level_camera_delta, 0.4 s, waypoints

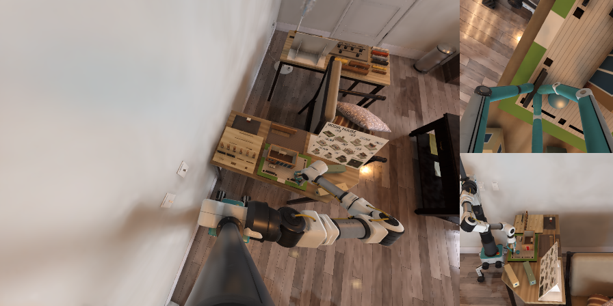R 501 1161 231, -3 100 -3, 33 4 94, 3, tips 0 -11 198, 4 5 197, -4 5 197. Base. Camera 1213, -1 93 36, 100 1 0

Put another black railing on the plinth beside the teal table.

R500503500500500500498t500499500i501500500m499500500 B500500500
